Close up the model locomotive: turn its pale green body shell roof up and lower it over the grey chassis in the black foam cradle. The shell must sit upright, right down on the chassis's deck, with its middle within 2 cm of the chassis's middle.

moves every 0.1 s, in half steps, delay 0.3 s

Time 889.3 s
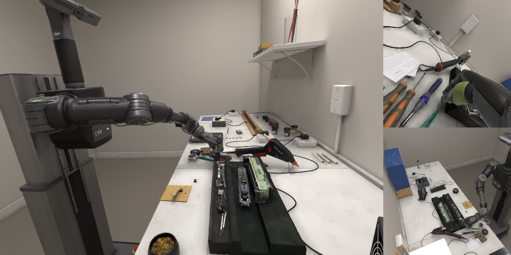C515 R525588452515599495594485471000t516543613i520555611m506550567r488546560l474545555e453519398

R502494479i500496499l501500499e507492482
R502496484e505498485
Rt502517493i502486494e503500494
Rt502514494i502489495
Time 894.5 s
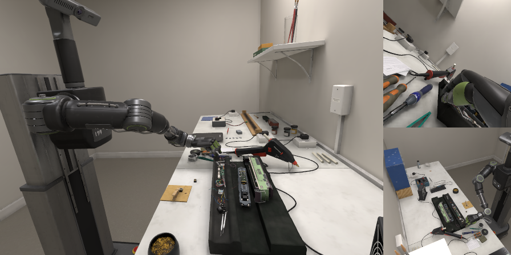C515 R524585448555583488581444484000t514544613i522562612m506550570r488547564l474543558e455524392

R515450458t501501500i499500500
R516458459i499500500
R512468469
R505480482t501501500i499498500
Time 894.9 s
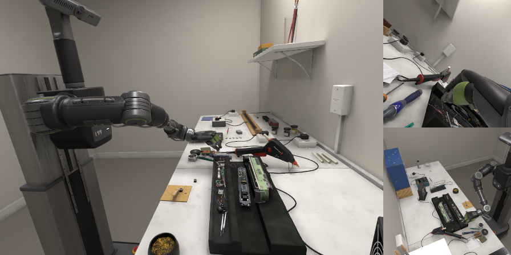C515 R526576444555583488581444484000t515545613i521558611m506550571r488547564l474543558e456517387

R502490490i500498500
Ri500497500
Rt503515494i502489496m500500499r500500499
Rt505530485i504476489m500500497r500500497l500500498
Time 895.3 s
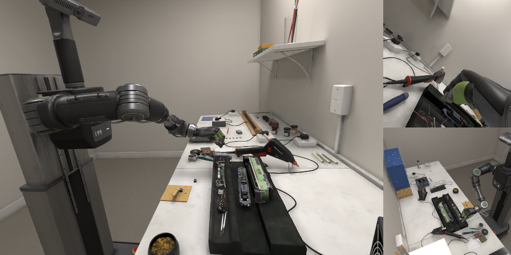C515 R528570438555583488581444484000t515545613i520559611m506550571r488547564l474543558e456512381

R499502504501500501500t505527487i504479490l501500498
R500510514504502510500t502506498i501497499m500500497
R501518524507506521500t502502499i501500500m500500497r500500498l501500498
R502526531508508528500r500500498l500500498
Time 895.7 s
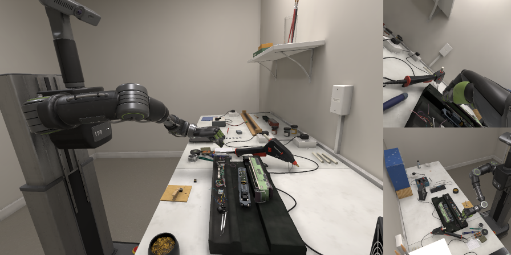C515 R528570438555583488581444484000t514547612i521554610m506550569r488547562l474543557e456512381

R504528535508508531500m500500498r500500498
R502528537508508531500i500498499r500500498l499501499
R502528534508508531500r500500499
R502530534511508531500
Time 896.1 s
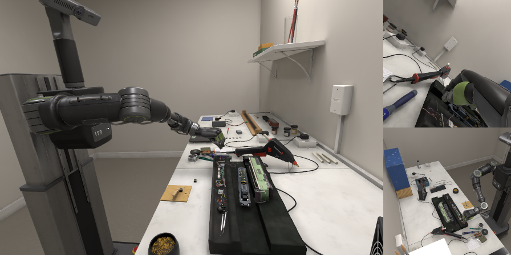C515 R528575442542590490588457478000t514546612i522556611m506550566r488547560l475543555e456514384

R502528531509508530500
R501524524508506523500
R500522514503502514500t500498501i499503501m500500506r500500505l500500504
R499522504503502506500
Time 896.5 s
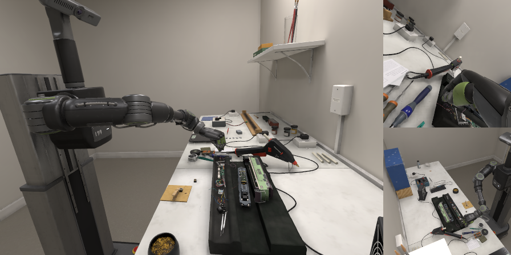C515 R529581449521598494593478471000t514546612i522557611m506550565r488547559l474544554e455519392

R499522499501500501500t501499500
R497524497t501500500i500499500
R499522499
R499514499t501500500i500498499
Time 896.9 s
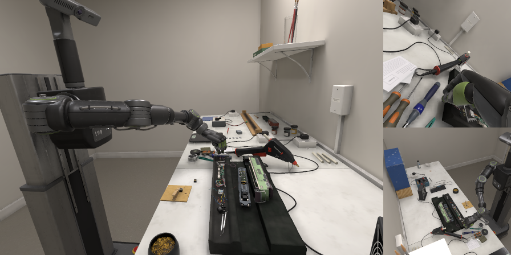C515 R528586452511599497594488468000t514544613i521560612m506550570r488546563l474544557e453523399

Rt501499500
Rt501502499i499497499m500500498r500500498l500500499
Rt501502500i499498500m500500497l500500498
Rt501501500r500500498
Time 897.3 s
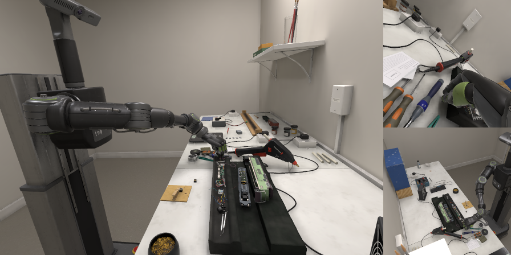C515 R528590451511599497594488469000t515544613i521558611m506550571r488547564l474544558e452526400

R497498497i500499500m500500498r500500498
R497496491499502499500t501503499i501498499
R497496486i500498499
R495496486
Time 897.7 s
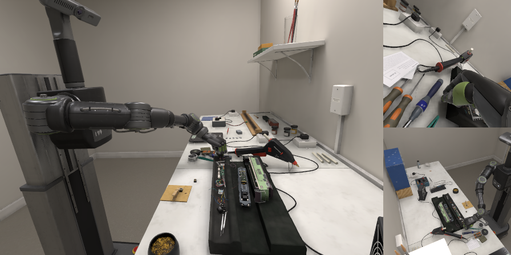C515 R528589451512599497594488469000t516544613i520557611m506550568r488547562l474544556e452526399

R493496487
R489496491
R487494493i500499500
R486492494
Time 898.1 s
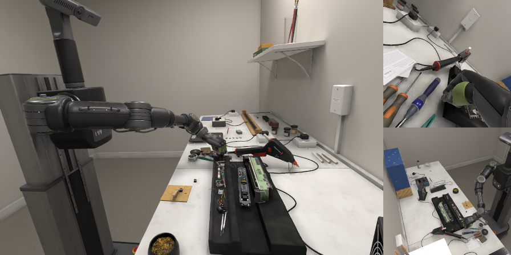C515 R528589449512599496594487468000t516545612i520556610m506550568r488547560l474544556e453525397

R489492491t500502500
R490494493t500501500i500500501m500500503r500500503l500500502
Rt500501500
Rt501502499i500499499m500500501r500500501l500500501
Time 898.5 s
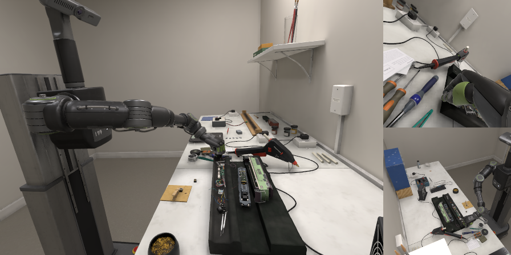C515 R526588447512599496594487468000t516545613i520556611m506550568r488547560l474544556e454523393

R497498503t501503499i500497499m500500499l500500499
R498498507t501504499m500500498r500500498
R498498513
R500496517
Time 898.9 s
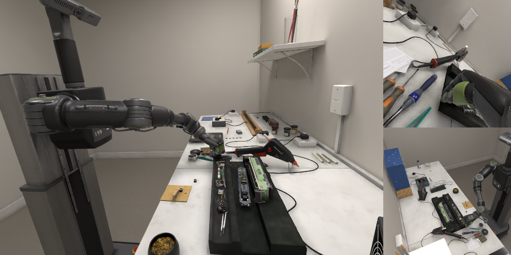C515 R525588446512599496594487468000t516544613i520556611m506550570r488547563l474544557e455522392

R500486514t501504499m500500501r500500501
R500472508l500500501
R500460500499498499500
R502456493499498496500i500501500m500500501
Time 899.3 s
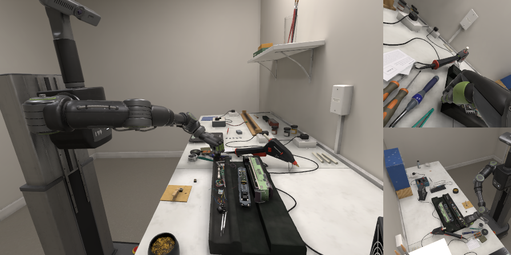C515 R525587449512599496594487468000t516543613i520555610m506550568r488547561l474544556e454523394

R502460484496496487500i500500501r500500501
R505464473495492477500
R505466465492488472500t501505499i500499500
R505466459492488469500t501505498i500497499m500500499r500500499
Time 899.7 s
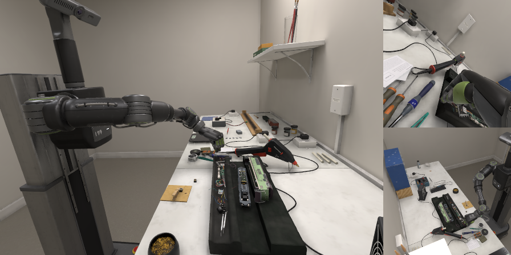C515 R526580449514599495594485469000t516543613i520555610m506550569r488547562l474544557e455519393

R502468462491488470500t501505499l500500499
R502472468492490474500m500500498r500500498
R502480479495492483500
R502490490
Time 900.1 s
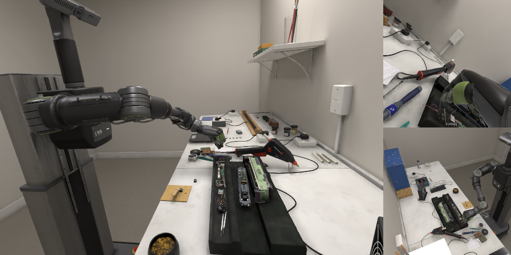C515 R527573442533594492591466477000t516545613i520557611m506550569r488547562l474544557e456513384

R500498497500500497500t501504499i501497499l500500499
hold
hold
Re500508494
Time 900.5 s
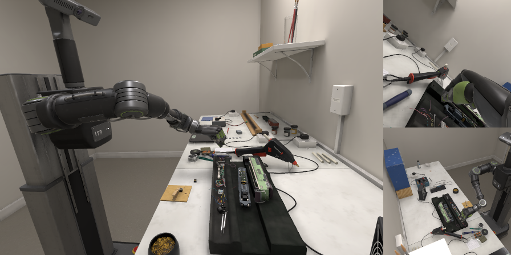C515 R528570438543590491588456482000t516545613i520556611m506550568r488547561l474544556e456510379

Ri500498499e502518493
Re502528487
R500502503499500501500e502532490
R498510513501504507500e501532510
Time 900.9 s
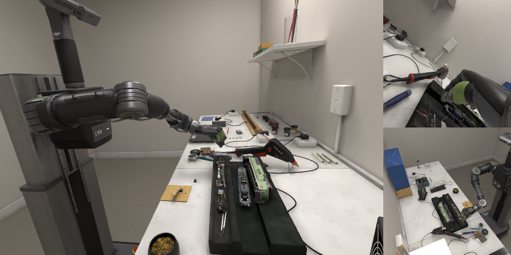C515 R528570438543590491588456482000t516545613i521556611m506550568r488547561l474544555e456510379

R498522527504508516500
R496532542507510524500
R498538549508512528500t501503499e493536565
R498542549508514528500
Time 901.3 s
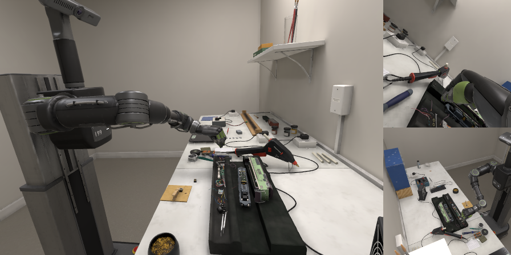C515 R528572439540591491589459480000t516545613i520557611m506550568r488547561l474544555e457516378

R498542547508514528500
R498536535507510521500
R498530524507506516500
R498526510
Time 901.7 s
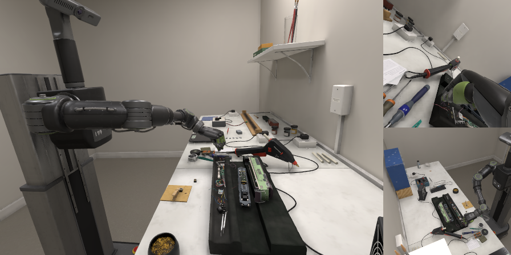C515 R528580448521597493593477470000t516545613i520557611m506550568r488547561l474544555e455522389

R497526503
R497524497500500500500
R499522496
R499514493e499518496
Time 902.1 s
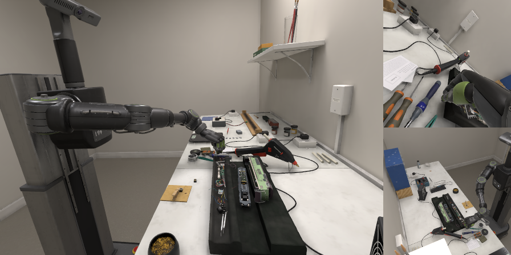C515 R527586453512599496593488466000t516545613i520557611m506550568r488547561l474544555e452526399

R497504491e502516487
R496498487
R497496486
R495496486
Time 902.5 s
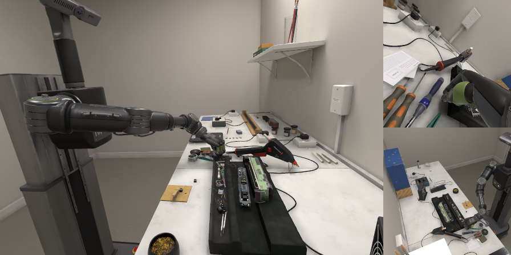C515 R527590452511599496593488466000t516545613i520557611m506550568r488547561l474544555e451529400

R492496489
R492494489t500501499i501500500
R493492490i501499500
R493492490i500499500
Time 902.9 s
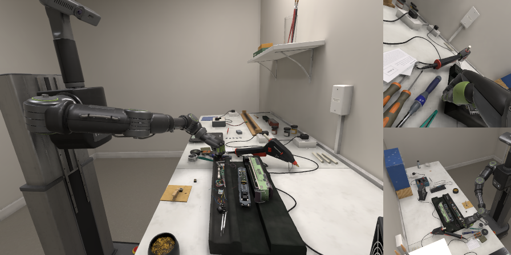C515 R526590449511599496593488466000t516547612i521555610m506550568r488547561l474544555e452530396

R493494490t500501500
R494496494
hold
Rt501500500i500501500l500500501
